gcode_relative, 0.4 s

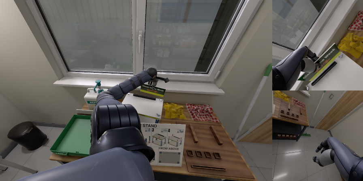R 420 -410 383, 0 0 -100, 87 50 0, 7, tips 15 31 125, 16 62 125, 6 44 75, -9 41 66, -21 39 59. L 410 662 327, -6 9 -99, -71 -70 -2, 0, tips 16 -41 125, 20 -55 127, 5 -53 124, -12 -49 122, -27 -50 109. Base. Head 72 39. Camera 76 82 830, 24 74 -63, 95 -31 0

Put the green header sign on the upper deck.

T1 G91 G1 X0.0 Y0.0 Z0.0 A0.0 B0.0 C0.0 S6.8
T2 G91 G1 X-44.6 Y35.5 Z-9.4 A0.3 B0.2 C-1.0 S0.0
